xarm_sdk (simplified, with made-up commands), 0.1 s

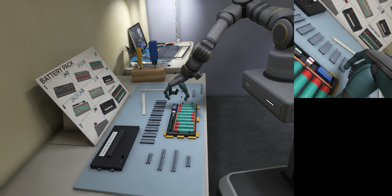R 456 -88 53, 0 4 -100, 95 -32 -1, 39, tips 13 3 100, 13 73 98, 5 37 63. Base. Camera 581 723 481, 0 -89 -45, -99 6 -12
arm.set_servo_cartesian([455.6, -87.8, 52.6, -179.3, -2.4, 71.3])
arm.set_gripper_position(416)
arm.move_thumb(12.8, 2.7, 100.4)
arm.move_index(12.7, 73.1, 97.9)
arm.move_middle(5.0, 36.5, 62.6)
base.move(0.0, 0.0, 0.0)

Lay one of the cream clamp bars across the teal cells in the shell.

arm.set_servo_cartesian([484.5, -101.5, 50.4, -180.3, -4.2, 74.3])
arm.set_gripper_position(279)
arm.move_thumb(13.8, 12.7, 90.4)
arm.move_index(13.7, 63.1, 90.9)
arm.move_middle(4.9, 36.5, 62.5)
base.move(-0.1, -0.1, 0.0)
